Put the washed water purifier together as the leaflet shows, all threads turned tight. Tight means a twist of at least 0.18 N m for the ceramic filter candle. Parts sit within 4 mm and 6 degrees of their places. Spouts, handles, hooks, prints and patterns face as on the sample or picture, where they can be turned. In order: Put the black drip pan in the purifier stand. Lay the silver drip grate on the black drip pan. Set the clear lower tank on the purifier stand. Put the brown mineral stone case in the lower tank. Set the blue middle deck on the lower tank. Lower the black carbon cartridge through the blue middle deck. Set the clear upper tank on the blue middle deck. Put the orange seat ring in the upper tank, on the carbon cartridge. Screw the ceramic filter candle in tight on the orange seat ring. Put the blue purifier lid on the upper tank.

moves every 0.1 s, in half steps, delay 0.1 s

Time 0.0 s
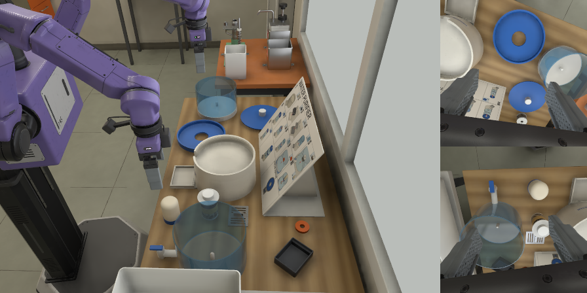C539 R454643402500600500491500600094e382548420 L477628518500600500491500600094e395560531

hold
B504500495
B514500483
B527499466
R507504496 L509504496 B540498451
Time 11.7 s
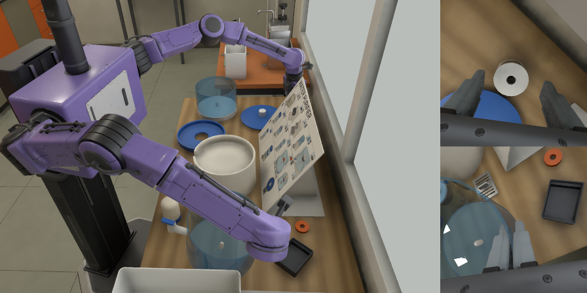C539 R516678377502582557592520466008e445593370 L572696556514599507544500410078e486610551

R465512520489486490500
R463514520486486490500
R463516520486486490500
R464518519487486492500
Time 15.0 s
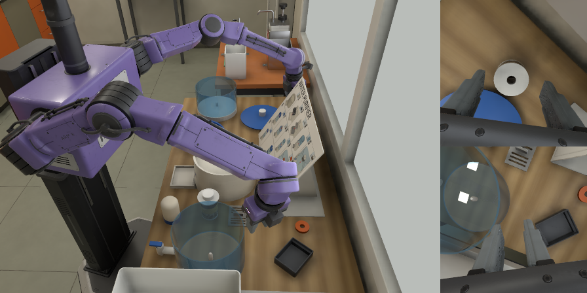C539 R514671381485597521587502549030e446584384 L571696556514599507544500410078e486610551

R520516494490452492500
R519516497489452490500
R519518500491452489500
R519516500492454488500
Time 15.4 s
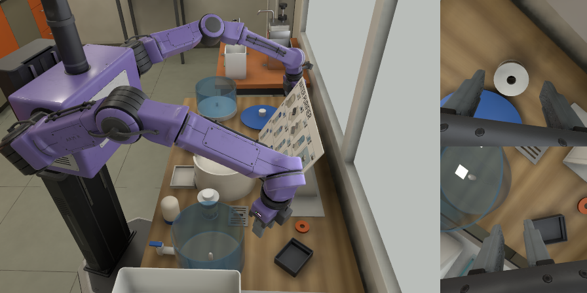C539 R518673380485598511570502571030e449588386 L571696556514599507544500410078e486610551

R520516501492452488500
R520516501492452488500
R521516503492452488500
R519516504494452487500
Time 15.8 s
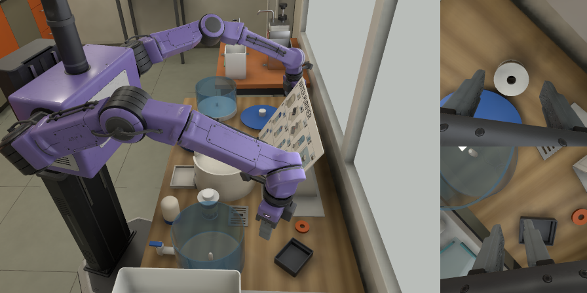C539 R521676380490599504548502588030e450589388 L571696556514599507544500410078e486610551

R519516504496454486500
R520516506497452488500
R522514505498452487500
R523514506498452487500
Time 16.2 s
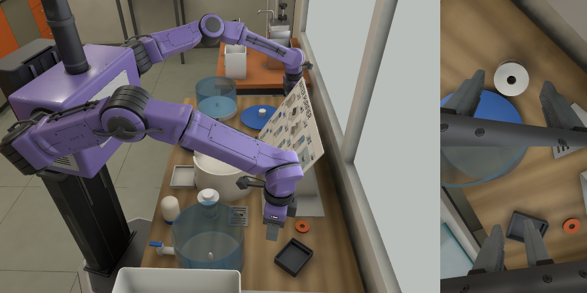C539 R525679381498600499519501598030e450590389 L571696556514599507544500410078e486610551

R523512506500454486500
R522514507500452486500
R520514508501452487500
R519516507503452486500
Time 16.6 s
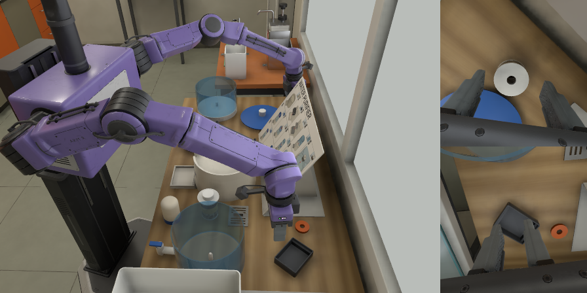C539 R528681382505600499495501600030e450590388 L571696556514599507544500410078e486610551

R517518508503452486500
R513522506503454486500
R509524506504452488500
R506524506507452488500
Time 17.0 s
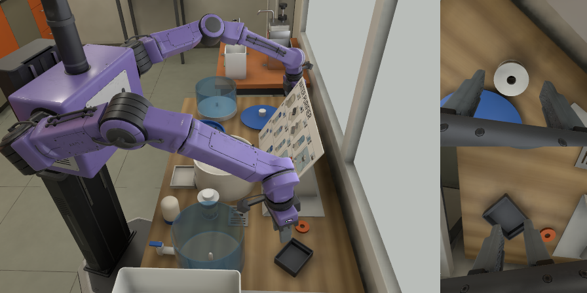C539 R531685383513599504465501594030e450592384 L571696556514599507544500410078e486610551

R505522504507452488500
R505524504508454487500
R502528503508454487500
R501538504508458490500
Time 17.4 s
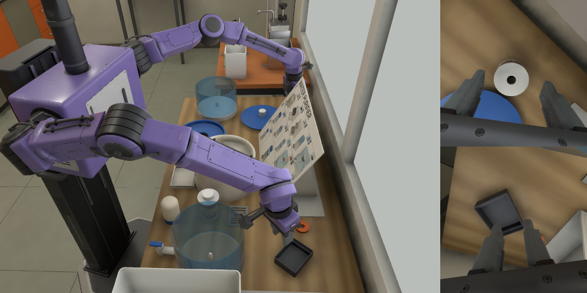C539 R532688384517598511444500583030e449594380 L571696556514599507544500410078e486610551

R501552504507466493500
R501552502504476495500
R500536500
R500516500
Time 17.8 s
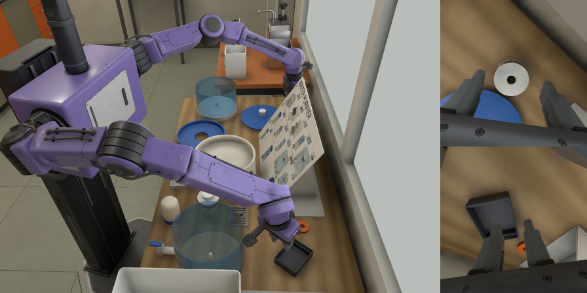C539 R532696385518597518429500570030e450600375 L571696556514599507544500410078e486610551

hold
hold
hold
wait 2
R502500499
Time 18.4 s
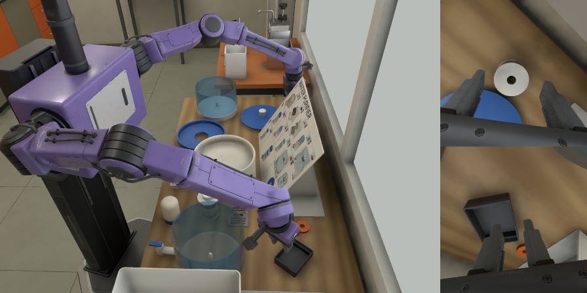C539 R532697385518597518428501570030e450601374 L571696556514599507544500410078e486610551

hold
R502500499
hold
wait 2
R501518502
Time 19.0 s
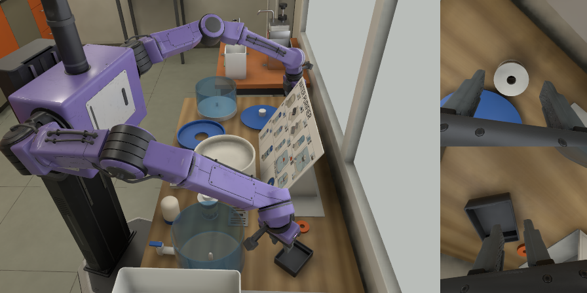C539 R533697385518597518428501570030e450602374 L571696556514599507544500410078e486610551

R501538502
R502552503
R501552502
R500536500
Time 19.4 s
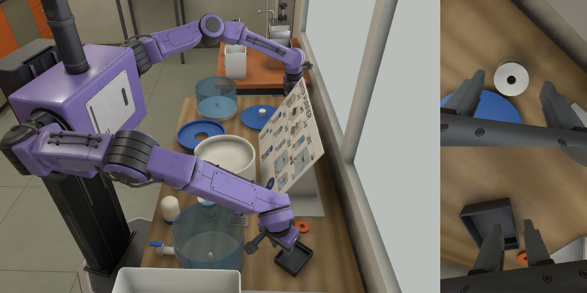C539 R533703385518597518428500570030e451605375 L571696556514599507544500410078e486610551

hold
hold
hold
hold
R500500500500500500470
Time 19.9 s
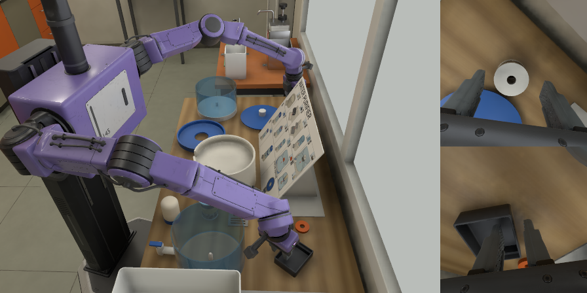C539 R533707385518597518428500570030e452609375 L571696556514599507544500410078e486610551

hold
hold
hold
hold
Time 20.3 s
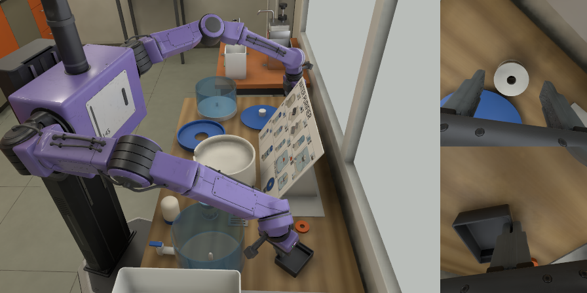C539 R533707385518597518428500570002e452609375 L571696556514599507544500410078e486610551

Re493508483
Re488518467
Re484526458
R500500500e486530461
Re485534462
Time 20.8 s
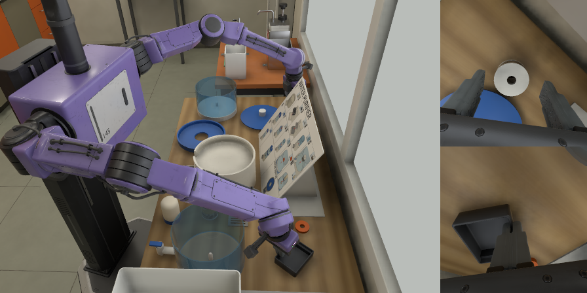C539 R533707385518597518428500570002e450612370 L571696556514599507544500410078e486610551

Re484536465
R500490500e484526468
R500464500500496500500e486502476
R494432506500492500500
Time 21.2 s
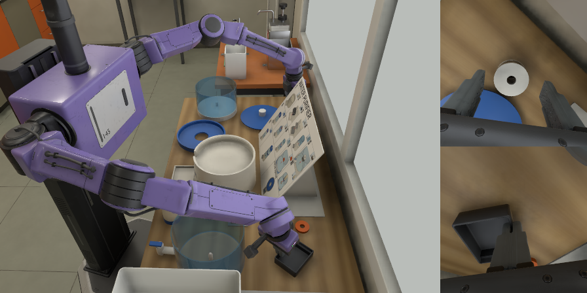C539 R533707385518597518428500570002e448617366 L571696556514599507544500410078e486610551

R483400518500482500500
R469384537500474500500
R454380554501468502500
R440388568501466502500e467424476
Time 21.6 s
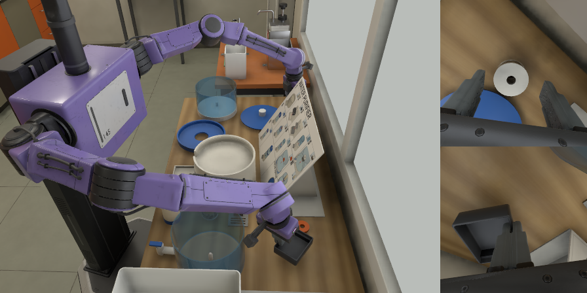C539 R531693388517597519423501564002e445609361 L571696556514599507544500410078e486610551

R428402581501464502500e464430478
R420414586501464502500e464438481
R412424592501464502500e465440487
R402436591501466502500e465446487
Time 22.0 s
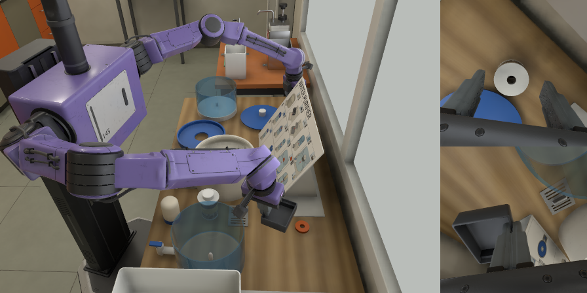C539 R520676400513597522412501547002e439596358 L571696556514599507544500410078e486610551

R391450586501466502500e461452485
R380468579501466502500e462462482
R374484574501464502500e464470481
R369500570499464503500e467476483
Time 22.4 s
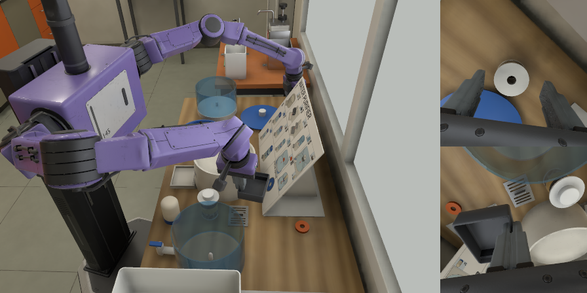C539 R503666414509597525405501530002e432588355 L571696556514599507544500410078e486610551

R368510568499466503500e474484486
R368518568499472503500e480482494
R370520571501482502500e485476503
R372520575501490502500e492468517
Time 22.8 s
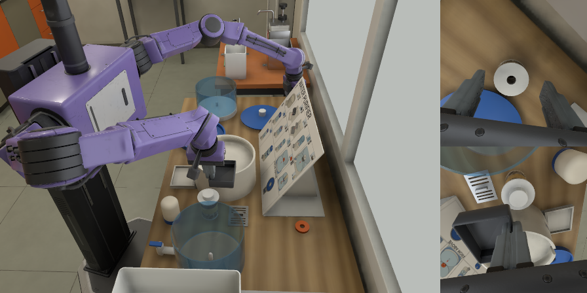C539 R482667425504597525401501511002e427584353 L571696556514599507544500410078e486610551

R375518580e501462531
R382514587e510458548
R393506596e521454568
R409504603e529456584
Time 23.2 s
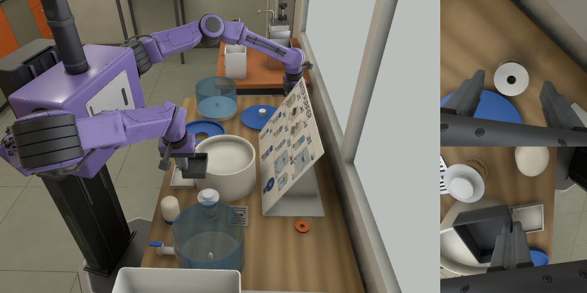C539 R459670440503597525400501507002e428576360 L571696556514599507544500410078e486610551

R433506602
R456522593
R478548576
R492578560
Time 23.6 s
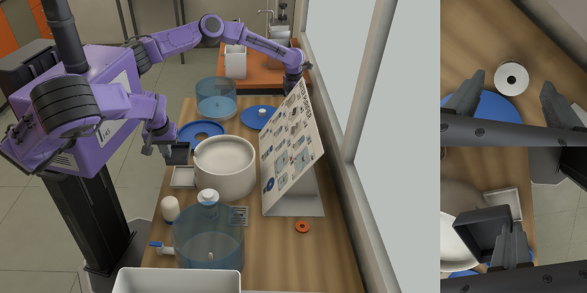C539 R449671454502597525400500507002e432571372 L571696556514599507544500410078e486610551

R499606542e558528599
R501618528e554536596
R503612515e544538586
R502590506
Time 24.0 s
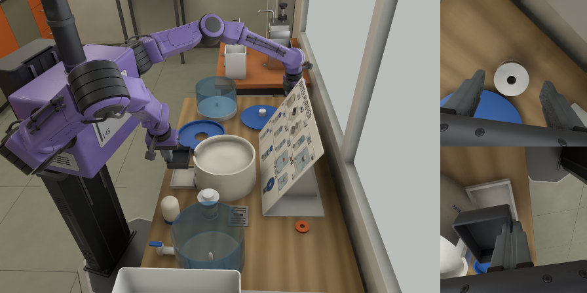C539 R448686463501597525400500507002e441575388 L571696556514599507544500410078e486610551

R501554502
hold
hold
hold
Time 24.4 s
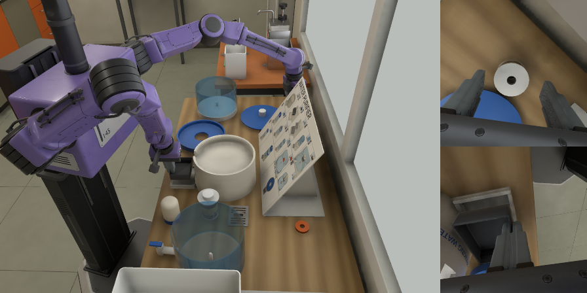C539 R448698464502597526400500507002e445579398 L571696556514599507544500410078e486610551

R503518498
R506532498
R506542498e517528518
R504538499e517530511
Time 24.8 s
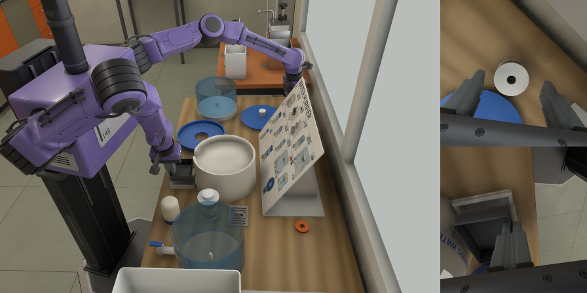C539 R448701463502597526400500507002e446581400 L571696556514599507544500410078e486610551

R502526499
hold
R500504500
hold
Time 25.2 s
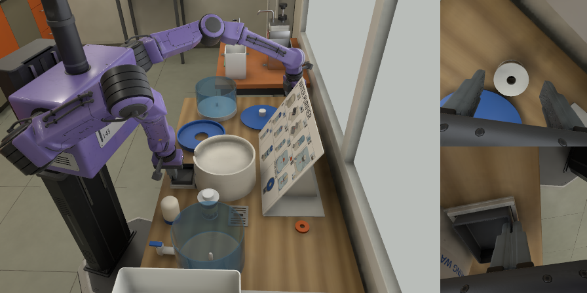C539 R449705463502597526400500507002e448584401 L571696556514599507544500410078e486610551

hold
hold
R500500500500500500526
hold
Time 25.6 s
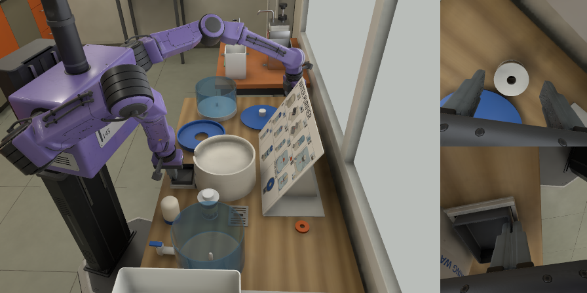C539 R449705463502597525400500507002e448584401 L571696556514599507544500410078e486610551

hold
hold
R500484500
R499458498500502500500
